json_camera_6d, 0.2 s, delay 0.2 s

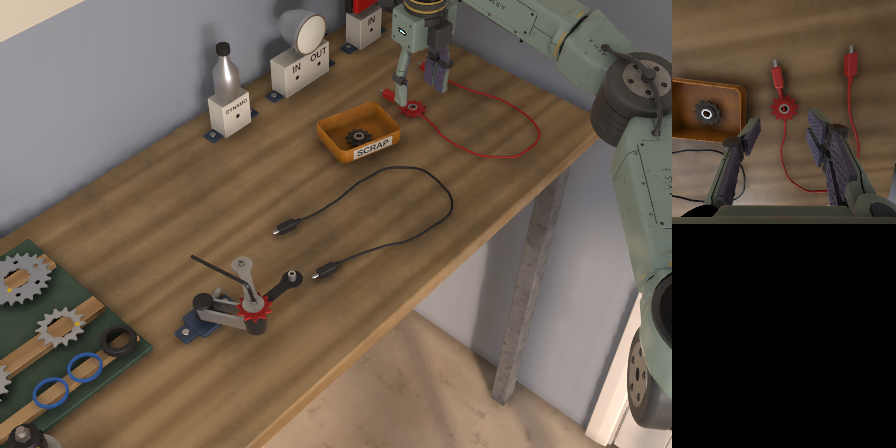R 131 -218 1426, 0 69 72, 80 -44 42, 60. Camera 940, 0 -69 -72
{"arm": {"position": [0.131, -0.218, 1.426], "rotation": [-0.606, -0.575, 0.550, 0.796, -0.440, 0.416], "gripper": 0.060}}

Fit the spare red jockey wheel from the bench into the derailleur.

{"arm": {"position": [0.130, -0.217, 1.428], "rotation": [-0.605, -0.577, 0.549, 0.796, -0.442, 0.413], "gripper": 0.060}}
